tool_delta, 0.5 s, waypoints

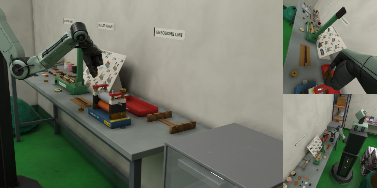R -230 315 1542, 21 97 8, 13 -11 99, 12, tips 20 34 148, 21 75 150, 8 53 76, -13 51 67. Base. Camera 534, 1 26 96, 100 -3 0

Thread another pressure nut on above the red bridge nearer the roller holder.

R416414510508510506488t501512497i502488496m500500500r500500500 B500500500
